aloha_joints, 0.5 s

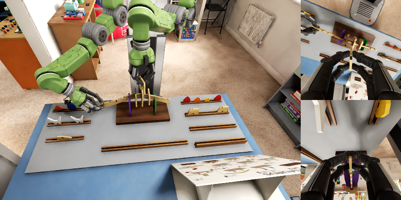R joints 34 -6 71 19 163 136 -82, 455 -291 85, 0 65 -76, -100 0 0, 0, tips 18 -5 145, 18 4 145, -18 7 146, -18 -8 146. L joints -35 8 86 20 63 -152 26, 480 -78 270, 0 0 -100, -32 95 0, 0, tips 19 8 145, 18 -7 146, -18 -8 146, -18 8 146. Torso joints 761. Base. Camera 987 -115 698, -67 10 -74, 11 99 4
[-0.606, 0.147, 1.501, 0.349, 1.099, -2.646, 0.460, 0.00, 0.019, 0.008, 0.145, 0.018, -0.007, 0.146, -0.018, -0.008, 0.146, -0.018, 0.008, 0.146, 0.598, -0.102, 1.248, 0.331, 2.846, 2.370, -1.427, 0.00, 0.018, -0.005, 0.145, 0.018, 0.004, 0.145, -0.018, 0.007, 0.146, -0.018, -0.008, 0.146, 0.761, 0.000, 0.000, 0.000]

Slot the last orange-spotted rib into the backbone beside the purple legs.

[-0.772, 0.276, 1.155, 0.485, 0.952, -2.457, 0.172, 0.00, 0.019, -0.017, 0.130, 0.018, 0.028, 0.121, -0.018, 0.028, 0.121, -0.018, -0.028, 0.121, 0.597, -0.105, 1.249, 0.334, 2.847, 2.369, -1.424, 0.00, 0.018, 0.019, 0.131, 0.018, -0.029, 0.121, -0.018, -0.030, 0.120, -0.018, 0.027, 0.123, 0.761, 0.000, 0.000, 0.000]
